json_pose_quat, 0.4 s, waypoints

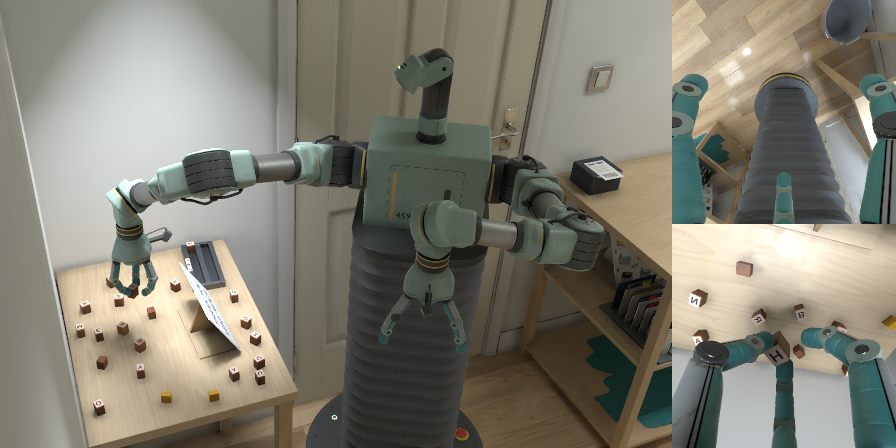R 243 -657 163, 5 -1 -100, 97 25 4, 27, tips 0 -20 147, 23 14 147, -16 10 147. L 486 21 359, 0 0 -100, 50 -87 0, 142, tips 0 82 147, 71 -41 147, -71 -41 147. Base. Camera 1648 -18 1361, -82 -10 -56, -14 99 4
{"right": {"position": [0.243, -0.657, 0.163], "rotation": [0.022, 0.611, 0.791, 0.009], "gripper": 0.027, "thumb": [0.000, -0.020, 0.147], "index": [0.023, 0.014, 0.147], "middle": [-0.016, 0.010, 0.147]}, "left": {"position": [0.486, 0.021, 0.359], "rotation": [0.000, 0.966, 0.259, -0.002], "gripper": 0.142, "thumb": [0.000, 0.082, 0.147], "index": [0.071, -0.041, 0.147], "middle": [-0.071, -0.041, 0.147]}, "base": [0.000, 0.000, 0.000]}

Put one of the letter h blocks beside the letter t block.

{"right": {"position": [0.077, -0.642, 0.163], "rotation": [0.037, 0.764, 0.645, 0.008], "gripper": 0.013, "thumb": [0.000, -0.014, 0.145], "middle": [-0.011, 0.003, 0.143]}, "left": {"position": [0.487, 0.021, 0.359]}}
